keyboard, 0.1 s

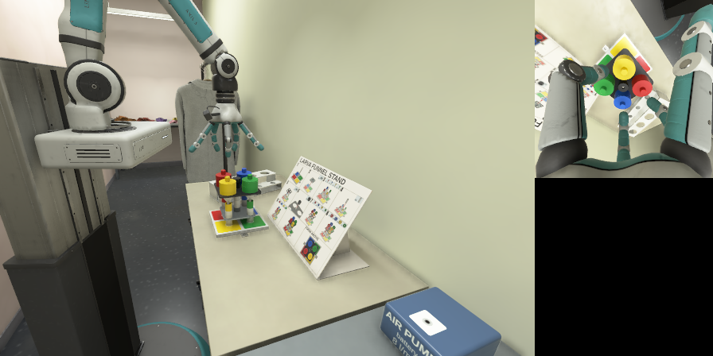R -131 177 805, 0 100 0, -23 0 97, 80, tips 0 -48 147, 109 -35 132, 28 39 147, -28 39 147, -109 -36 133. Base. Camera 473, 1 32 95, 100 -2 0

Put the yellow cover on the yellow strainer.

esc
